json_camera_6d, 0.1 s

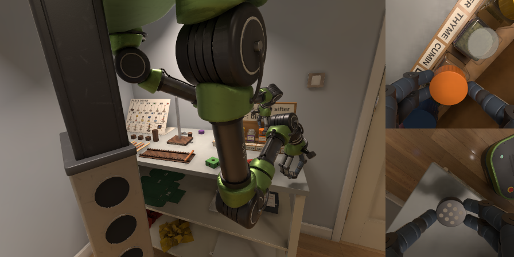R 414 182 734, 7 95 31, -94 16 -29, 33, tips 0 -25 145, 12 26 147, -12 25 147. L 420 7 1055, 6 95 31, -15 -29 94, 40, tips 0 29 145, 12 -29 147, -12 -28 147. Base. Camera 478, -6 -95 -31
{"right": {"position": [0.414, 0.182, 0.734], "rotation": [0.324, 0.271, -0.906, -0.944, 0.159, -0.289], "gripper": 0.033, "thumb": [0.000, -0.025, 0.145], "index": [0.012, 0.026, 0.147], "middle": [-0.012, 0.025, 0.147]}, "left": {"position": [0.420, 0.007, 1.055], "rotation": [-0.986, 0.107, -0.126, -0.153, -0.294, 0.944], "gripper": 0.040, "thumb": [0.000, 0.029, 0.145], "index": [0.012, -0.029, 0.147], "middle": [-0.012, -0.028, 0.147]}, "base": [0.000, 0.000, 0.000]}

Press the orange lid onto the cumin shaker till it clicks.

{"right": {"position": [0.414, 0.182, 0.734], "rotation": [0.324, 0.271, -0.906, -0.944, 0.159, -0.289], "gripper": 0.018, "thumb": [0.000, -0.019, 0.144], "index": [0.012, 0.021, 0.146], "middle": [-0.012, 0.020, 0.146]}, "left": {"position": [0.420, -0.004, 1.052], "rotation": [-0.986, 0.108, -0.126, -0.153, -0.294, 0.944], "gripper": 0.025, "thumb": [0.000, 0.022, 0.144], "index": [0.012, -0.025, 0.146], "middle": [-0.012, -0.023, 0.145]}, "base": [0.000, 0.000, 0.000]}
